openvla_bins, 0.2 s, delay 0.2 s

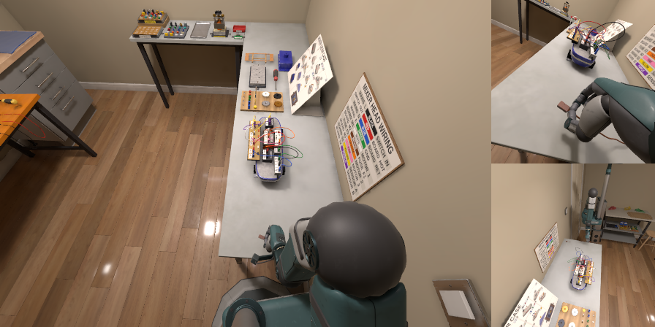R 79 292 754, -28 48 83, 28 -79 55, 0, tips 18 40 107, 19 52 108, 7 46 62. Base. Head 82 58. Camera 855, 0 -53 -85

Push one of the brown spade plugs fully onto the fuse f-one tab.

128 126 127 128 128 128 1 128 128 128 128 128 128 128 128 128 128 128 128 128 128
